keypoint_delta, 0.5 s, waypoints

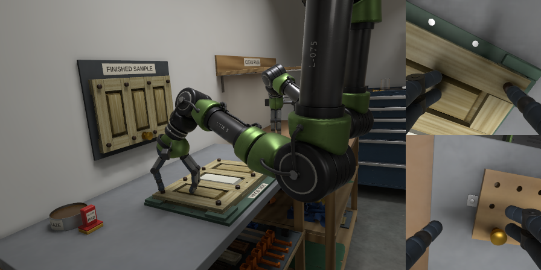R 297 228 1148, -1 100 0, -32 -1 -95, 73, tips 0 -46 145, 12 45 147, -12 45 147. L -97 280 722, 0 100 1, -97 0 23, 76, tips 0 48 145, 12 -45 147, -12 -45 146. Base. Camera 320, -2 19 98, 100 9 0

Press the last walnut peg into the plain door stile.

R499500500502500506499500496t500495501i500504501m500505501 L499513499521502492492498499t500494502i500500500m500500501 B500500500
